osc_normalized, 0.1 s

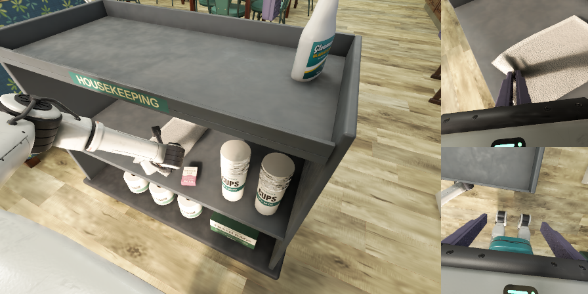R 371 20 1089, 0 0 -100, 0 -100 0, 128. L 506 486 521, 29 65 -70, 92 -40 0, 7. Camera 141 34 1139, 62 30 -72, 43 -90 0

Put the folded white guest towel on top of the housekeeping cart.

[0.000, 0.000, 0.000, 0.000, 0.000, 0.000, -1.00, 0.000, -0.003, 0.000, 0.000, -0.005, -0.001, 0.89]
